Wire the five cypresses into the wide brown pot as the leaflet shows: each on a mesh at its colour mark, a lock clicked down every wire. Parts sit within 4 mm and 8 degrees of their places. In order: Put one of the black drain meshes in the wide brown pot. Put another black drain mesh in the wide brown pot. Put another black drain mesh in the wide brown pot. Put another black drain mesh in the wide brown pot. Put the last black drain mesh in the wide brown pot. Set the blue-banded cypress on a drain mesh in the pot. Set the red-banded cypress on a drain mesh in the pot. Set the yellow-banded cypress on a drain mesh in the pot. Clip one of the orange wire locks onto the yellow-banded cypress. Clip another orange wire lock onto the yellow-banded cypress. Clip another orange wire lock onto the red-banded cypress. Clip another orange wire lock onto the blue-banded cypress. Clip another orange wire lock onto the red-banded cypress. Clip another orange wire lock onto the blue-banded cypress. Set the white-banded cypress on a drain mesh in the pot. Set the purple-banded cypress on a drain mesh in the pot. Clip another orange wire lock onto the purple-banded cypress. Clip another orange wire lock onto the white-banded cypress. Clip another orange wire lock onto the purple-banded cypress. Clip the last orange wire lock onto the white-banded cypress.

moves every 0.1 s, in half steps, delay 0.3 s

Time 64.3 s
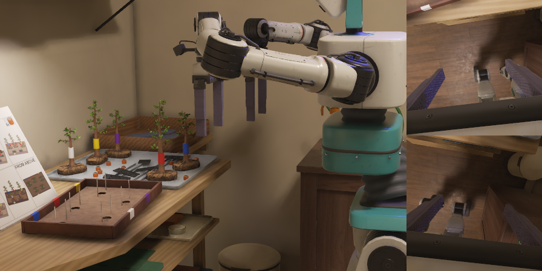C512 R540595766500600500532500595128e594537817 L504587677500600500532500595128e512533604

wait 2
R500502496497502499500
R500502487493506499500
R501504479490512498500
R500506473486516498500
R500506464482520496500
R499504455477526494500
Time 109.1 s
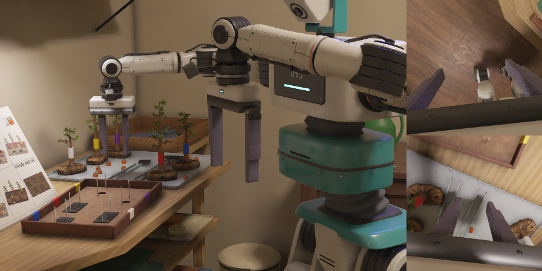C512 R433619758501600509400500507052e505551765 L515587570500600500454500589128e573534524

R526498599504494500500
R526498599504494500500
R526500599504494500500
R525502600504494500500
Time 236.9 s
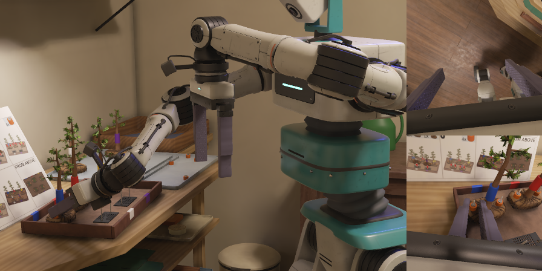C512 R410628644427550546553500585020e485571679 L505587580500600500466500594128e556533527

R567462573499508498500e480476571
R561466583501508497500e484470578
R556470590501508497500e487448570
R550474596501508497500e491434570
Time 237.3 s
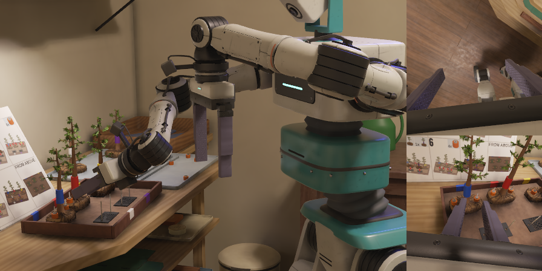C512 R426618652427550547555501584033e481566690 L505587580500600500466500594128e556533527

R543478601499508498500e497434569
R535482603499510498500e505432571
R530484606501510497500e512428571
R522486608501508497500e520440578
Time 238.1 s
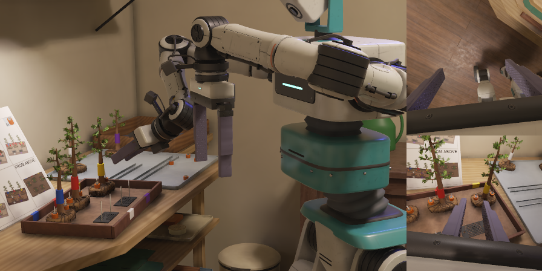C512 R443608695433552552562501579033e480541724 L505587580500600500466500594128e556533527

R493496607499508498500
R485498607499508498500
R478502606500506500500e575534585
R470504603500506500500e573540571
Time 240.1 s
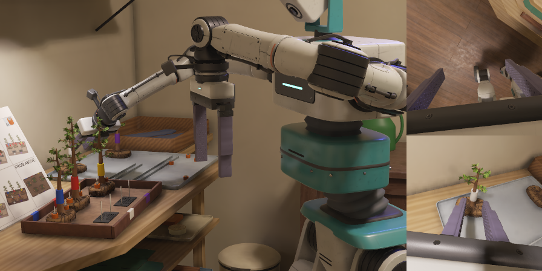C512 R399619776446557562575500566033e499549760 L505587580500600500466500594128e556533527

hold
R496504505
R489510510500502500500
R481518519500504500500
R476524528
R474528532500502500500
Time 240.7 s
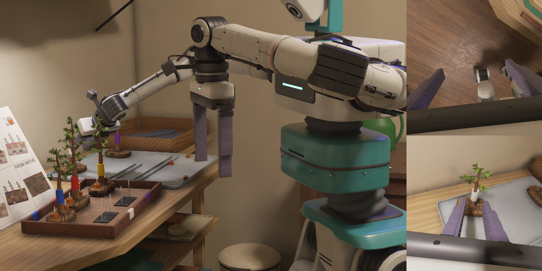C512 R398619776446557561575500566033e499549759 L505587580500600500466500594128e556533527

R474526529
R479520524
R483514520
R489510513
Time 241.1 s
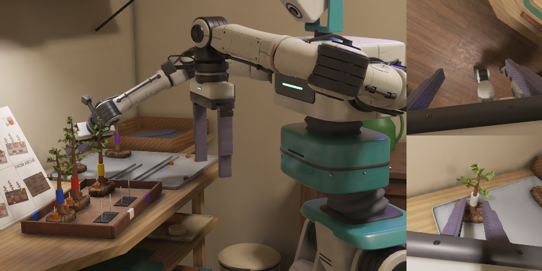C512 R393624782447557563577500564033e495552755 L505587580500600500466500594128e556533527

R495506507
hold
hold
R500500500500500500476
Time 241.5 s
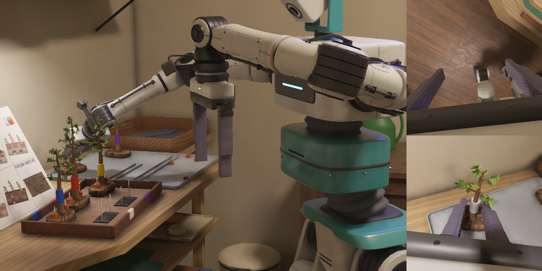C512 R390628786447557563577500564033e492556751 L505587580500600500466500594128e556533527

hold
hold
hold
hold
hold
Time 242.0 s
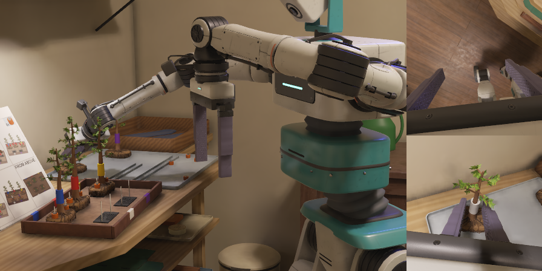C512 R389628787447557563577500564031e492556751 L505587580500600500466500594128e556533527

hold
R499500498500500500495
R499500498500500500504
R500500500
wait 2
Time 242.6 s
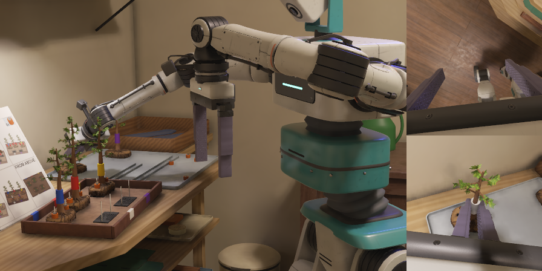C512 R389628787447557563577500564013e492556751 L505587580500600500466500594128e556533527

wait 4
R504476498
R512450496
R541444488
R572450478
R589464467
R593480458
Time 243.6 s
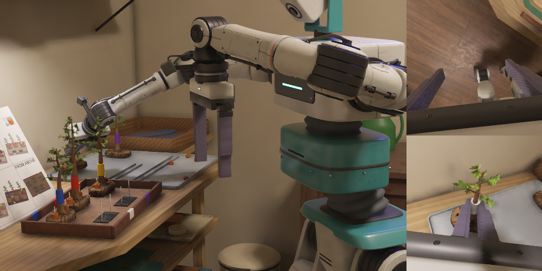C512 R390623786447557563577500564013e494553754 L505587580500600500466500594128e556533527

R591488450
R587490442
R581490431
R573490424
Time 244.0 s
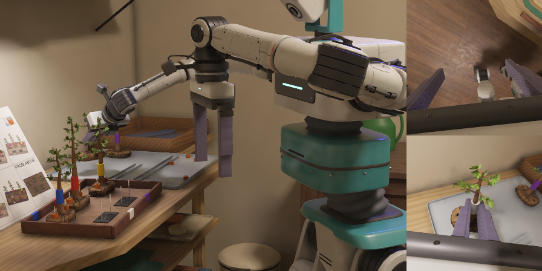C512 R409615779447557563576500565013e508549767 L505587580500600500466500594128e556533527

R566490419
R561490412
R553488407500496500500e471492479
R547486404500488500500e470488477
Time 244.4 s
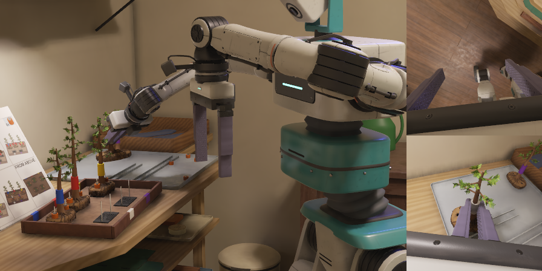C512 R427612764447557563576501565013e514550772 L505587580500600500466500594128e556533527

R542484402501482497500e467490475
R538484399501478497500e464494469
R532484396500476500500e456484458
R528484393500476500500e448482448
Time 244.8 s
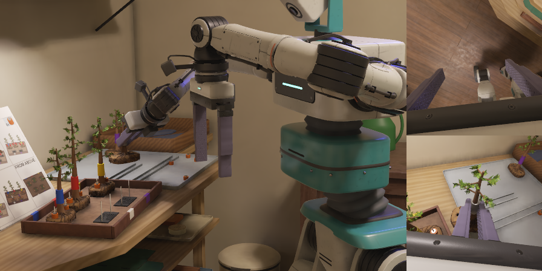C512 R439609744444557560573501568013e509549768 L505587580500600500466500594128e556533527

R523482391500476500500e446482444
R516484392499476498500e448484435
R508482390500474500500e450482429
R501480389500474500500
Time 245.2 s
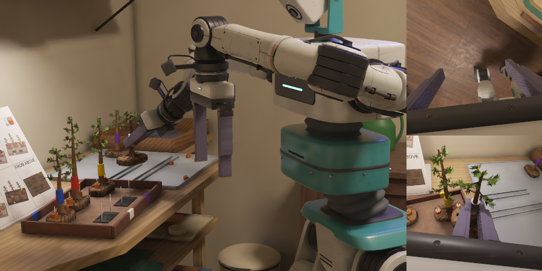C512 R446605721434557550560500580013e499546760 L505587580500600500466500594128e556534527

R493480391500474500500
R484480391500474500500e470484432
R476482393500476500500e474480437
R466482396500476500500e480486440
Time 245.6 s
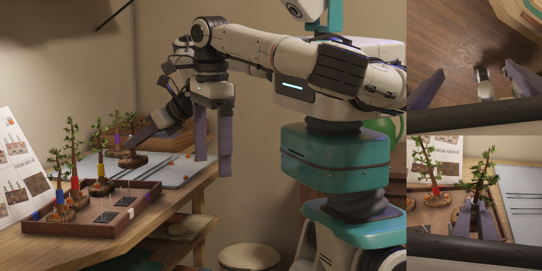C512 R449601697426557536544500590013e488542744 L505587580500600500466500594128e556533527

R458488407498482501500e484490447
R453498423498488501500
R458508454
R470516482
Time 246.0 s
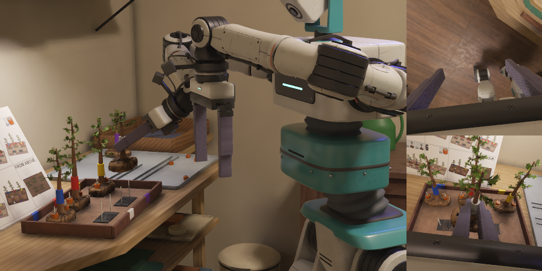C512 R443597673421557522527499596013e482539729 L505587580500600500466500594128e556533527

R483514498
hold
hold
hold
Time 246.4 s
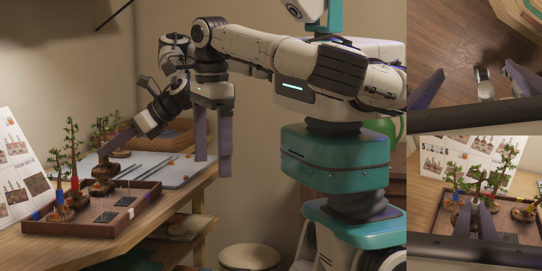C512 R435598662420557518522500598013e480540721 L505587580500600500466500594128e556533527

R501510502
R503522501
R503536501
R500546500e496518493
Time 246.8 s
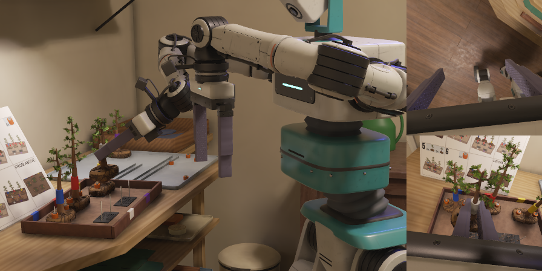C512 R434599662419557518522500598013e480540722 L505587580500600500466500594128e556533527

R500546500
R500540500
R501534502
R500530500500498500500
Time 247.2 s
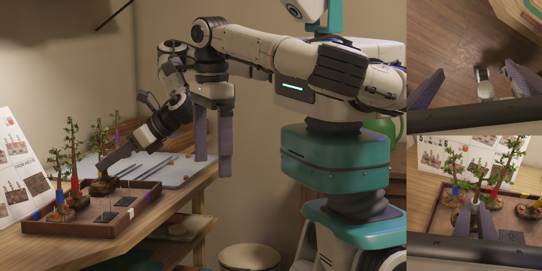C512 R434607662419556518522500598013e479544720 L505587580500600500466500594128e556534527

R500534500
R500538500
R500540500e498514488
R502538499e499516489
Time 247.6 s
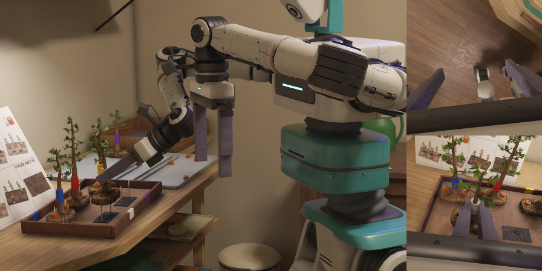C512 R434615662419556517521500598013e479548719 L505587580500600500466500594128e556534527

R500526500e500516496
R501514502e500506496
R500506500e500502496
hold
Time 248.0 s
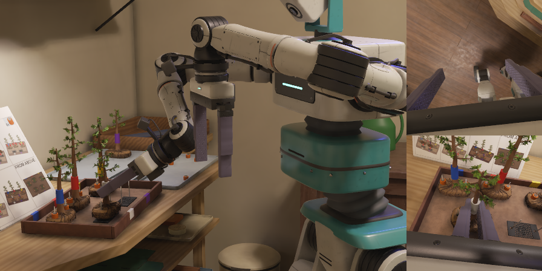C512 R435624662419556517521500598013e478553717 L505587580500600500466500594128e556533527

hold
hold
R500498500500500500512
hold
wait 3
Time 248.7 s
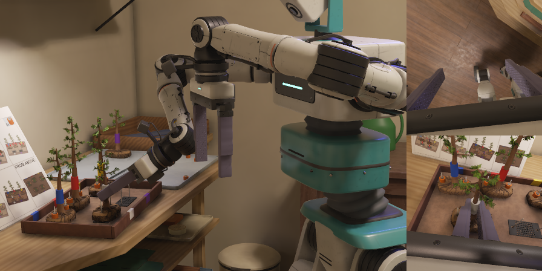C512 R434625662419557517521500598013e478554717 L505587580500600500466500594128e556533527

hold
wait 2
R522490500
R546476501500502500508
R558468529500508500500
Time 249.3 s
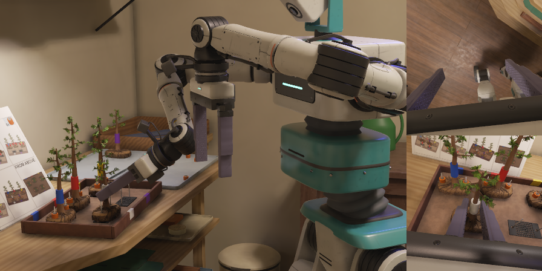C512 R434625662419557517521500598025e478553717 L505587580500600500466500594128e556533527

R558466560500512500500e505486531
R548474588500518500500e510488546
R537484602500524500500e514496558
R527490608500528500500e518498565
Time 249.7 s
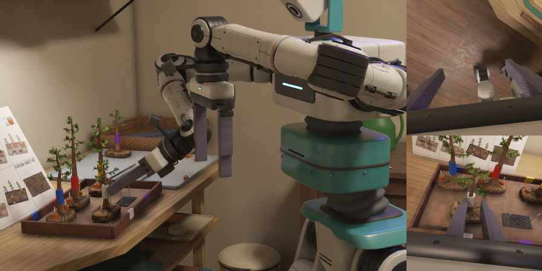C512 R443620664420557519523500597033e479553718 L505587580500600500466500594128e556533527

R521494611502528499500e522498569
R518496612502526499500e531498574
R515496612500526500500e539500579
R511496609500526500500e546494575
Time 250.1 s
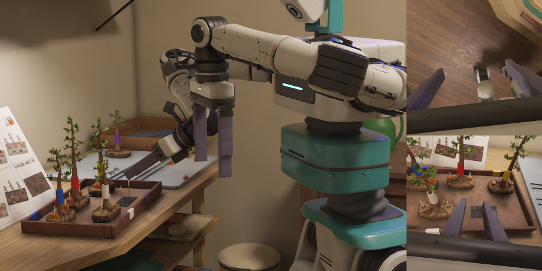C512 R452616685424557531539501592033e482551731 L505587580500600500466500594128e556534527

R511496609502526499500
R509496608502526499500
R505496610500526500500
R503496611500526500500
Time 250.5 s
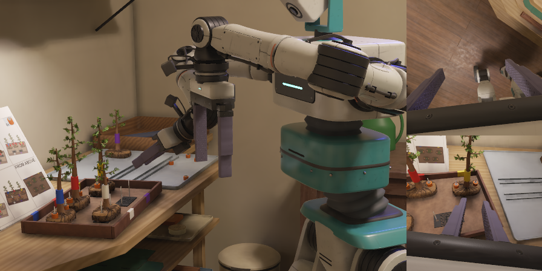C512 R455615710432557546556500583033e491550749 L505587580500600500466500594128e556533527

R502496609500526500500
R500496608501524502500
R499496606501522502500
R496496606500518500500
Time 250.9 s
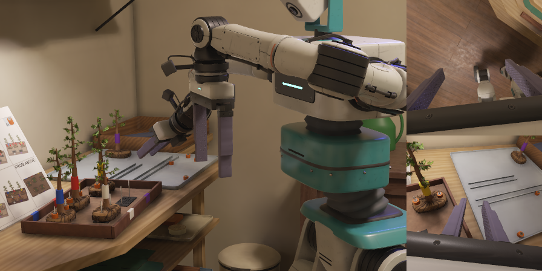C512 R456614735442558558571500570033e505550766 L505587580500600500466500594128e556533527

R493496605500512500500
R491496604e588516531
R488496603e587524525
R485496602
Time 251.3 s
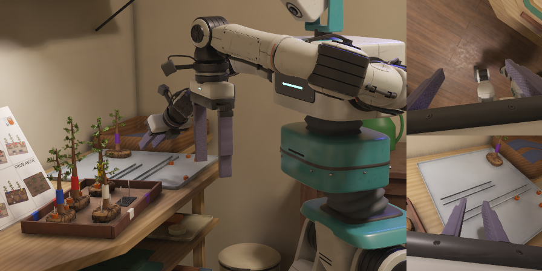C512 R456613759453558567582500557033e522552776 L505587580500600500466500594128e556533527

R483496601
R481496602
R475496601
R467496598
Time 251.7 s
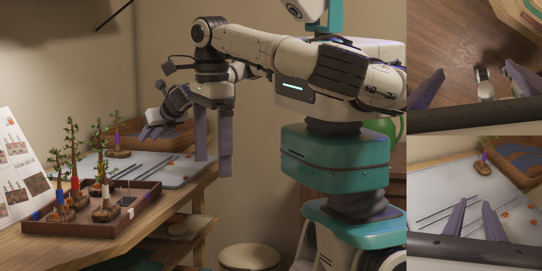C512 R453613782454558568583500556033e541556782 L505587580500600500466500594128e556533527

R461498594e497504499
R447500586
R434504577
R431518563
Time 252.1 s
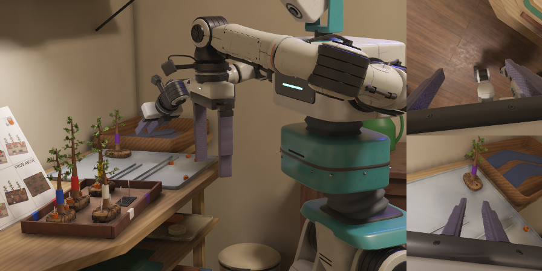C512 R448612805454557568583500556033e547556783 L505587580500600500466500594128e556533527

R436530551
R455530539
R474522524
R487512509
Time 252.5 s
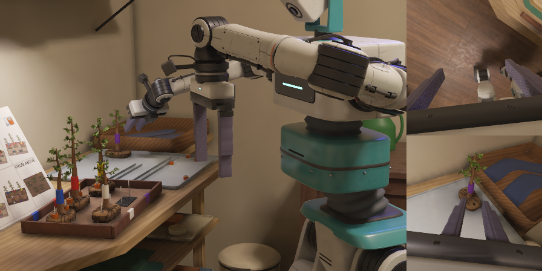C512 R435614823454557568583500556033e538555782 L505587580500600500466500594128e556533527

hold
hold
hold
hold
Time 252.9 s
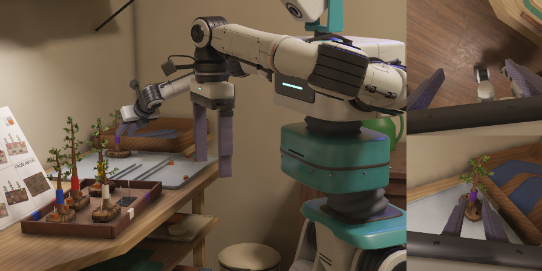C512 R428618830454557568583500556033e529553779 L505587580500600500466500594128e556533527

hold
R499502498
hold
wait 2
R497504506500498500500
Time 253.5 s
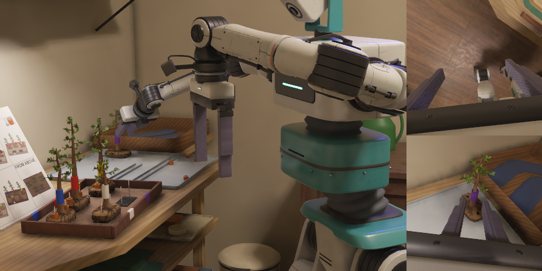C512 R428619829454557568583500556033e529553779 L505587580500600500466500594128e556533527

R491510514500496500500
R485520523500496500500
R480526531500494500500
R477526534
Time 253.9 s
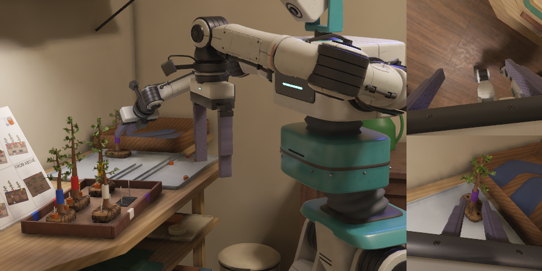C512 R427619830453557568582500557033e529553779 L505587580500600500466500594128e556533527

R476522533
R480518526
R485516519e473514482
R491510514
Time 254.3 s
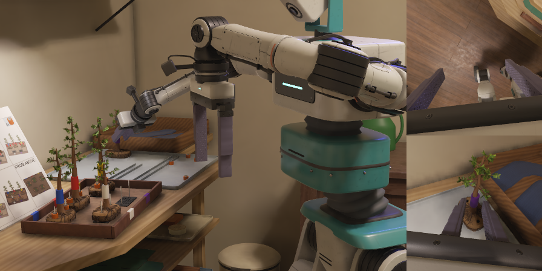C512 R423625837451557566581500559033e522553776 L505587580500600500466500594128e556533527

R495506507
hold
hold
R500500500500500500476
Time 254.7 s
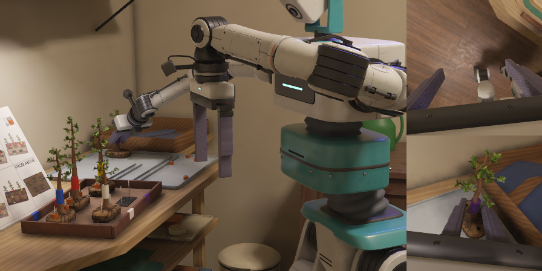C512 R420628841451557566581500559033e515555772 L505587580500600500466500594128e556534527

hold
hold
hold
hold
hold
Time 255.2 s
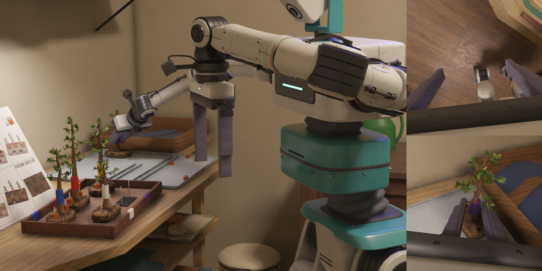C512 R420628841451557566581500559023e515555772 L505587580500600500466500594128e556534527

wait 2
R501476497
R506450490500498500500
R518432470500492500500
R527426448500486500500
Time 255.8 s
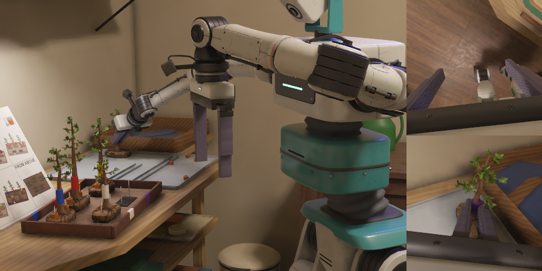C512 R420628841452557566581500559012e515555772 L505587580500600500466500594128e556534527

R531430434500476500500
R533440424500468500500
R536448421501464502500
R534454417501464502500
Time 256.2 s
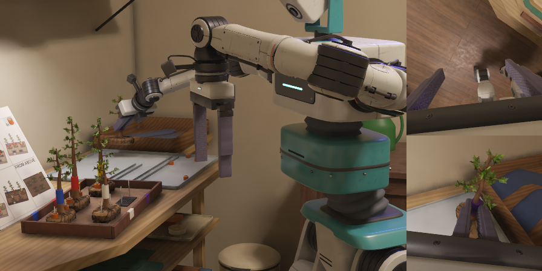C512 R424613832447558562576500565012e529553779 L505587580500600500466500594128e556534527

R533458415500464500500
R533462411500462500500e574500500
R534466408500462500500e568502496
R533470407500462500500e560498494
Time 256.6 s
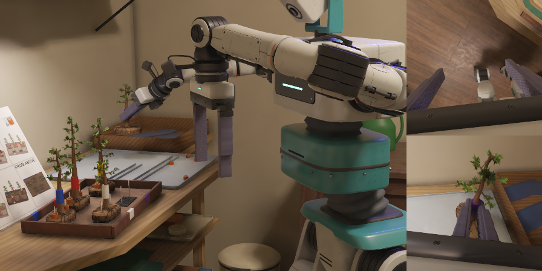C512 R432601815432557546556500583012e551555783 L505587580500600500466500594128e556534527

R530474406499462498500
R528480402497462499500
R526484399498462501500
R526486399500464500500e535492493
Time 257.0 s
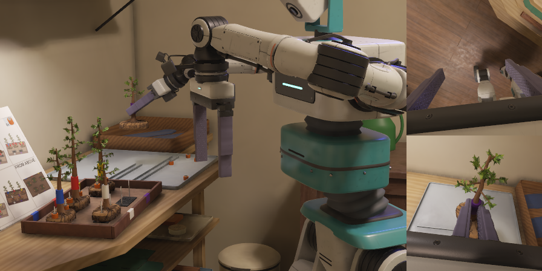C512 R439594794422557525530499595012e566555783 L505587580500600500466500594128e556533527

R524490398500464500500e524496494
R520494395499462498500e517494498
R517496394499462498500e504494500
R516498395498462501500e498498501
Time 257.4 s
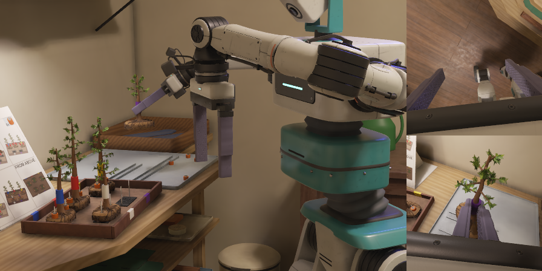C512 R446590773418557503503499600012e575552781 L505587580500600500466500594128e556534527

R513502394498464501500e490502503
R511504395500464500500e480508506
R507504395500464500500
R502506395499462498500
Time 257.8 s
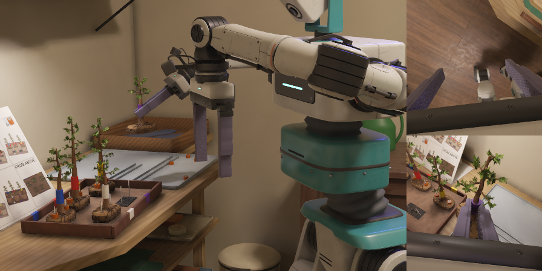C512 R450589749420557480475499597012e577551781 L505587580500600500466500594128e556533527

R499510397499464498500
R494510397500464500500
R487512396500466500500
R482514399498470501500e415504501
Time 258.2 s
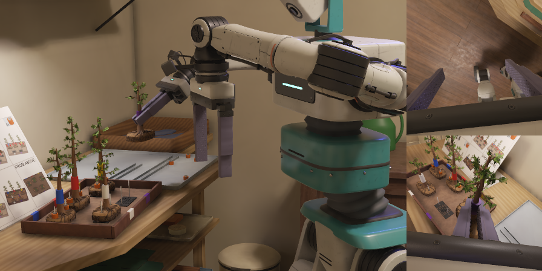C512 R451590726430557458449500586012e569552782 L505587580500600500466500594128e556533527

R478518405498480501500e414504495
R474522419500488500500
R478524444
R484524470
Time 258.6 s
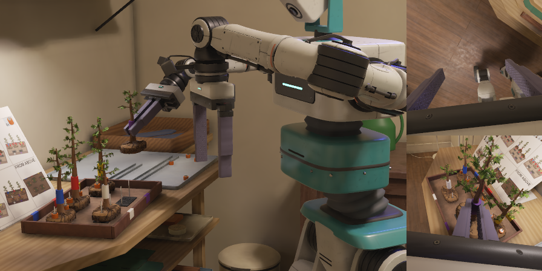C512 R448594703442557442430500571012e552552784 L505587580500600500466500594128e556533527

R492514488
hold
hold
hold
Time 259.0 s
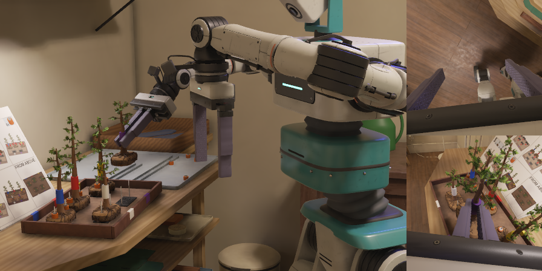C512 R443599692444557440427500568012e538551782 L505587580500600500466500594128e556533527

hold
hold
R501498502
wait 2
R500498500
hold
